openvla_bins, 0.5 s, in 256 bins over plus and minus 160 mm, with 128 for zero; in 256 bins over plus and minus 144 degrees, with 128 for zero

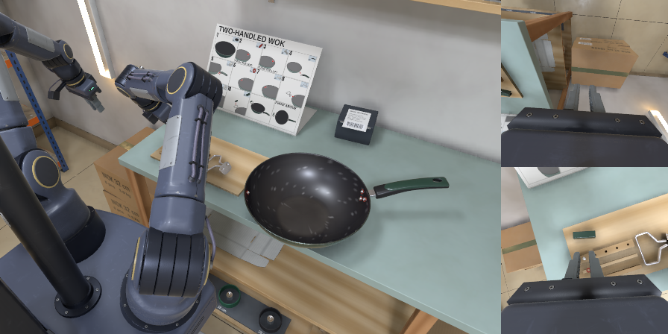R -246 -134 1129, 32 43 85, 71 48 -51, 16. L -515 -202 1181, 16 53 83, -85 -35 39, 18. Base. Camera 746, 0 -74 -67

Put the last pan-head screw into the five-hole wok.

126 142 143 128 128 127 38 128 128 128 128 128 128 41 128 128 128
